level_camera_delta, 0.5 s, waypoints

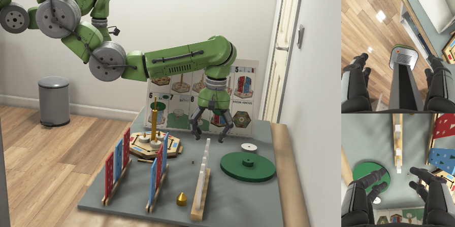R 152 506 1110, 0 100 0, -99 0 17, 51, tips 18 -33 146, 18 34 147, -18 34 146, -18 -34 146. L -248 435 1546, 0 100 0, 65 0 -76, 126, tips 18 74 147, 18 -74 147, -18 -74 147, -18 74 147. Base. Camera 657, 3 37 93, 100 -7 0

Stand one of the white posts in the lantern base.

R499503501500500500501t500500500i500500500m500501500r500500500 L499500500500501500500 B500500500
